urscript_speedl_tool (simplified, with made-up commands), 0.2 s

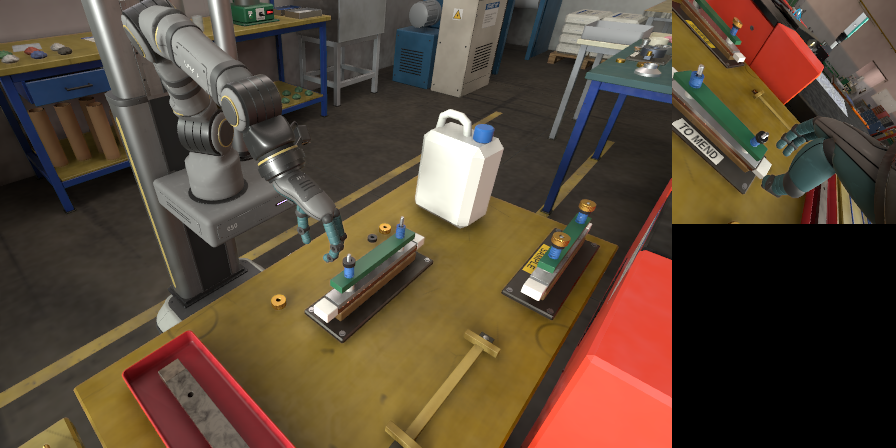R -25 361 440, 0 100 0, 72 0 -69, 38, tips 12 14 104, 20 64 105, 5 64 105. Base. Camera 497, 0 59 81, 100 0 0

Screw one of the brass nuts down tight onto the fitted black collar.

speedl(in_tool([-0.113, -0.133, 0.149, 0.00, 0.00, 0.00]), a=5)
rq_move(135)
set_thumb([0.000, 0.000, 0.000])
set_index([0.000, 0.000, 0.000])
set_middle([0.000, 0.000, 0.000])
set_base([0.000, 0.000, 0.00])
